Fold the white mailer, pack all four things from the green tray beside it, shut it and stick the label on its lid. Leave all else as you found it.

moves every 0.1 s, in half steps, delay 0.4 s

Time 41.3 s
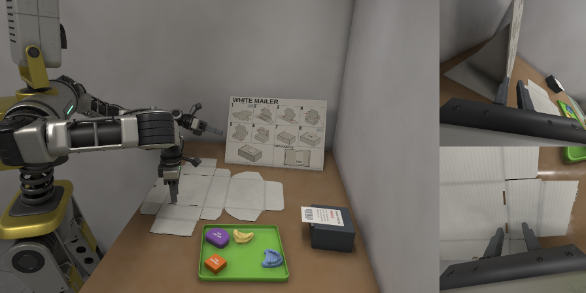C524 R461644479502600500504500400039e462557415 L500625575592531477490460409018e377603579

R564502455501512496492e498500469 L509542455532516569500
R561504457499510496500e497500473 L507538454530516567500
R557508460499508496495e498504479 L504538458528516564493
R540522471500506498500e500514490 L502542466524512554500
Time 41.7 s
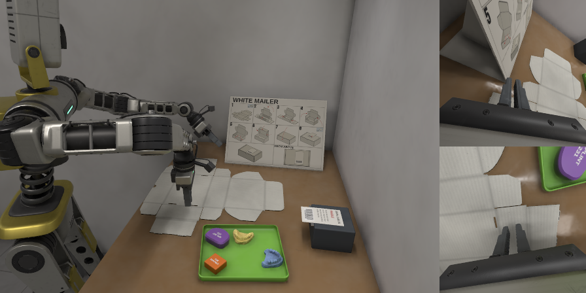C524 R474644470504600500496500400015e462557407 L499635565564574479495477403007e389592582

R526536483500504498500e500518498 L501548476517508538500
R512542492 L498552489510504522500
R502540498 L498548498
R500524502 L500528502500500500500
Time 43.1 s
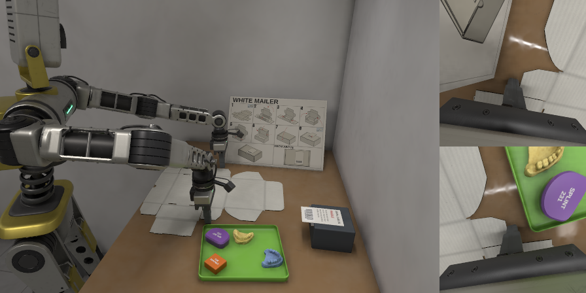C524 R488654459507600499487500401000e462562402 L501654554507600499487500401000e426585550

R501484506502500500500
R502474509
R502466513
R502460521
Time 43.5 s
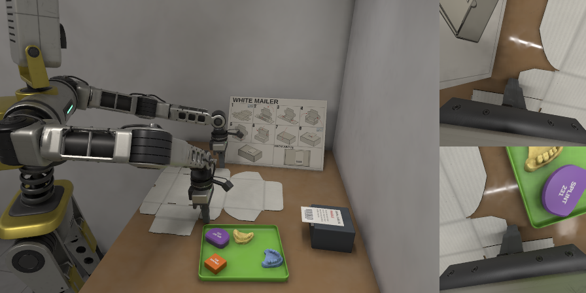C524 R487654460507600498485499401000e462562403 L500653552507600500486501401000e426585551

R505454529
R506454546
R507460558e502484543
R509476571e501494557
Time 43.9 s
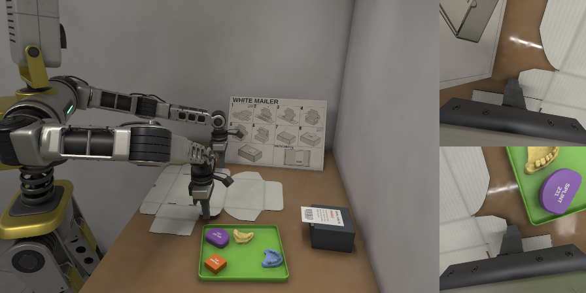C524 R487649461507600498485499401000e462560402 L500653552507600500486501401000e426585551

R510496573e499506567
R510516573
R511534571
R509548559
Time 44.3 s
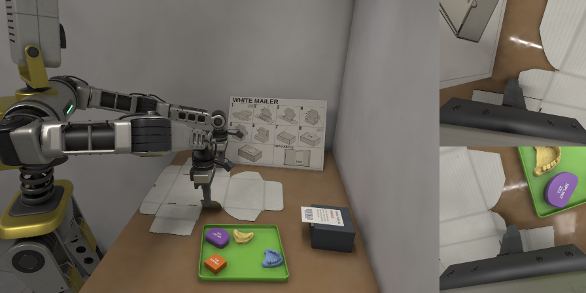C524 R488640469507600498485499401000e462556407 L500653552507600500485501401000e426585551

R507552540
R504542521
R500528510
R500514502 L499500496
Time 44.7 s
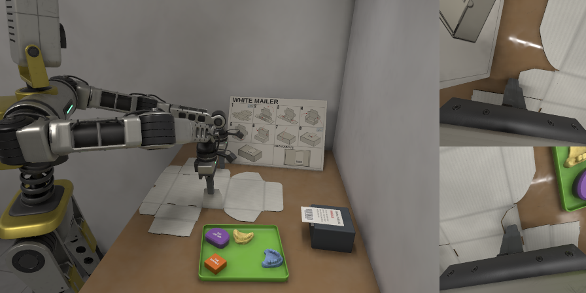C524 R491643484507600498485499401000e461561423 L501653551507600499485500401000e426585550

R500508500 L499500494
L500496492
L500488492
L500478490
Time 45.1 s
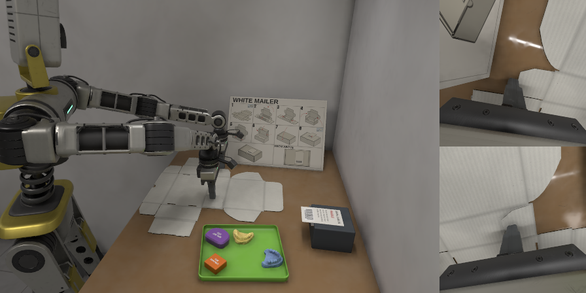C524 R491651490507600499485500401000e459568431 L501653551507600499485500401000e426585550

L499470485
L498462479
L497458471
L494458454
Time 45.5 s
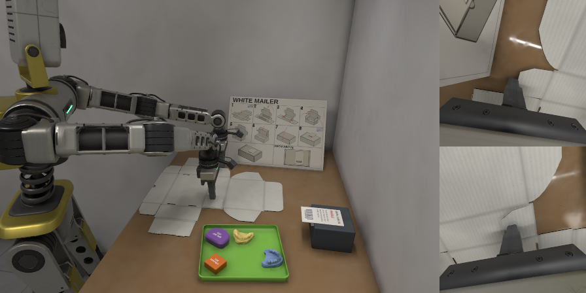C524 R491651490507600499486500401000e459569431 L500652551507600500486501401000e425585551

L493464442
L491480429
L490500425
L491526421e506516481
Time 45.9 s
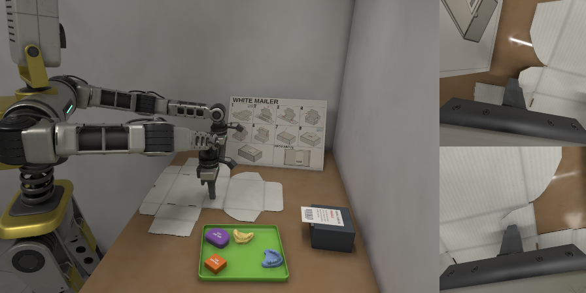C524 R491651490507600499486500401000e459569431 L500644548507600500486501401000e424583554

L492548427e507522475
L494566444e503528474
L495560460
L498544477
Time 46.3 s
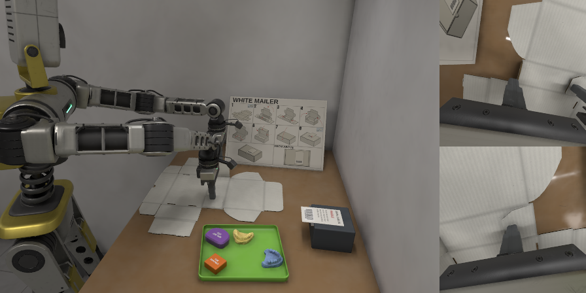C524 R491651490507600499485500401000e459569431 L498637535507600499485500401000e425583554

L500530490
L500516498
hold
hold
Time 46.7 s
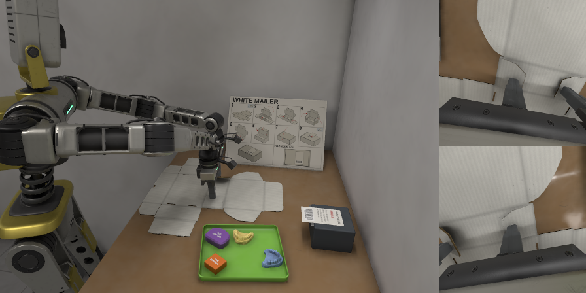C524 R491651490507600499486500401000e459569431 L496648522507600499485500401000e426588549

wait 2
R500484500 L500482500
R500458500 L500458500
R502432500e505452487 L502432502
R490426498 L491426504
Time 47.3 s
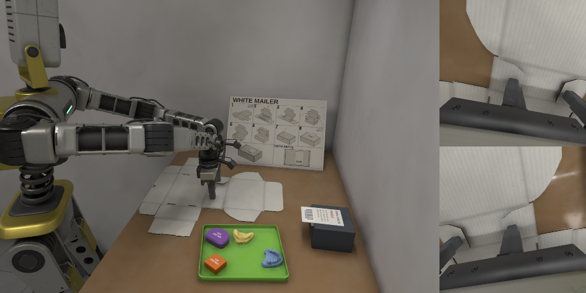C524 R491651490507600499486500401000e459569431 L496651521507600499485500401000e425589548

R449452492501500506500 L451450521501500506500
R403486488502500511500e507474463 L411484542502500511500
R385504472500500510500e506478456 L397506562502500511500
R386512458501500506500e505482452 L400514575500500508500
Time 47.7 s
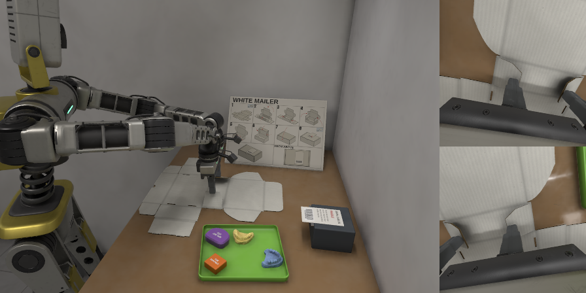C524 R492643490507600499486500401000e460563429 L496643521507600499485500401000e426586550

R393520443e503484450 L413520583
R398524438e502490458 L418524588
R400524436e501492462 L422524591
R402526437e500498469 L424526589
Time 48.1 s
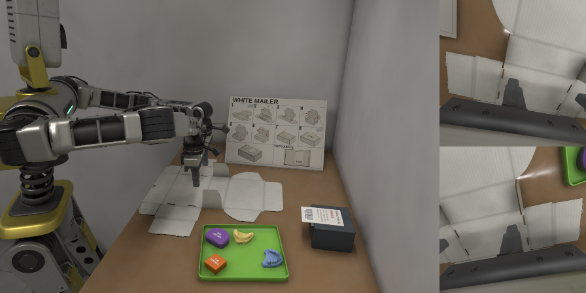C524 R474638487502600500486500401000e461556421 L481637529502600500485500401000e417586564

R417534445 L435534575
R436540461 L451540556
R461546478 L472546531
R483544493500500502500 L488546512
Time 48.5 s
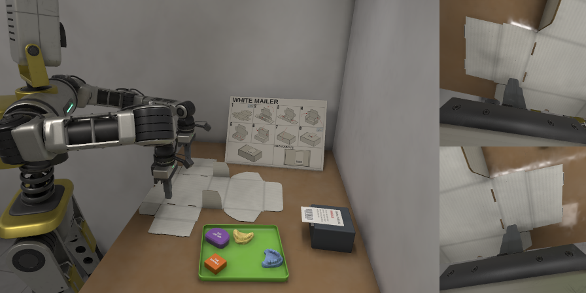C524 R452642474501600501486501401000e462553411 L463642547501600500485500401000e398586580

R496528499 L496530501
hold
hold
R500500500
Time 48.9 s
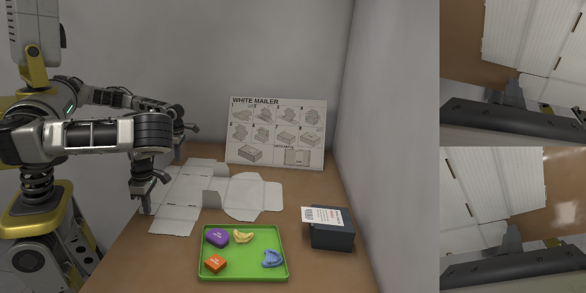C524 R438650466501600501486501401000e462558409 L452650560500600500485500401000e385586586

hold
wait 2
R502502502 L502502502
hold
hold
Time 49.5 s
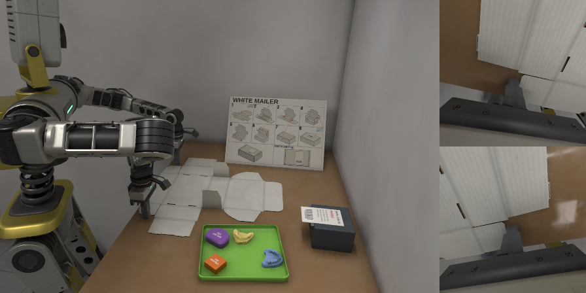C524 R437654466500600500485501401000e462560410 L451654560500600500485500401000e385587585

hold
R497500507 L497500493
R493500513500502500500 L494498487
R494500511 L494498491
L497500495
R501494506
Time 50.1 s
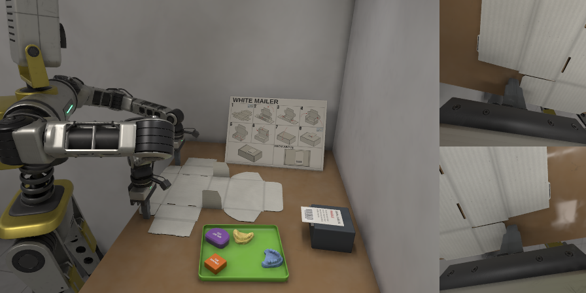C524 R437654466500600500485500401000e462560410 L451654560500600500485500401000e385587585

R501486506
R502476509e500476502
R504468511e500472500
R504460519
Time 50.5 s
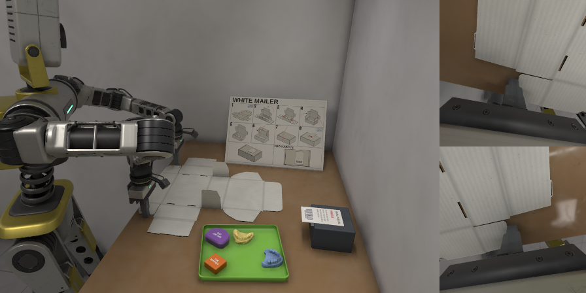C524 R436654467500600499484499401000e462561412 L451654559500600501485501401000e384587586

R505456529
R508456544
R509460559
R511478571
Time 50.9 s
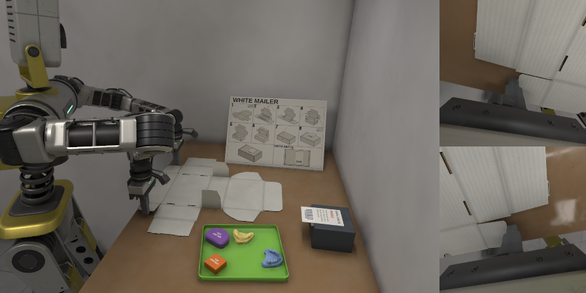C524 R437649468500600499485499401000e462557412 L451654559500600501485501401000e384587585

R512498576
R510516575
R511534571e488528565
R510548557
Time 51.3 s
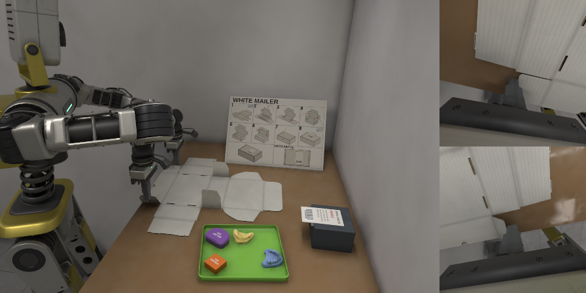C524 R438640476500600499484499401000e462552416 L451654559500600501485501401000e385587585

R507552540
R504542521
R502530509
L501500496
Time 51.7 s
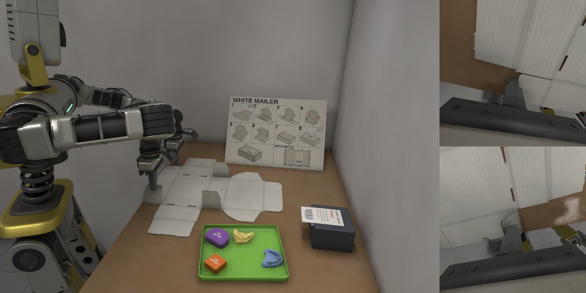C524 R440643492500600500485500401000e460557430 L451654558500600500485500401000e385587585

R500510500 L499500494
L500496492
L500488492
L498478489
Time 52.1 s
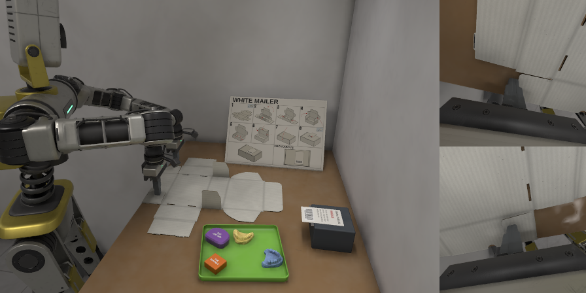C524 R441651497500600500485500401000e458564435 L451654558500600500485500401000e385587585

L498470487
L498462479e505484505
L496458469
L493458454
